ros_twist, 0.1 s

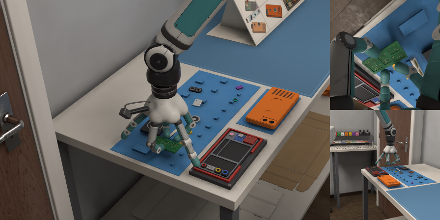R 566 332 38, 0 2 -100, 18 -98 -2, 35, tips 0 -26 133, 105 -34 135, 15 21 133, -15 21 133, -104 -34 137. Base. Camera -211 1068 874, 60 -57 -57, -72 -69 -6

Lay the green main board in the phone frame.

twist: {linear: {x: -0.237, y: -0.089, z: 0.003}, angular: {x: 0.10, y: -0.06, z: 0.00}}
gripper: {position: 0.021}
thumb: {thumb_x: 0.000, thumb_y: 0.000, thumb_z: 0.000}
index: {index_x: 0.000, index_y: 0.000, index_z: 0.000}
middle: {middle_x: 0.000, middle_y: 0.000, middle_z: 0.000}
ring: {ring_x: 0.000, ring_y: 0.000, ring_z: 0.000}
little: {little_x: 0.000, little_y: 0.000, little_z: 0.000}
cmd_vel: {linear: {x: 0.000, y: 0.000}, angular: {z: 0.00}}
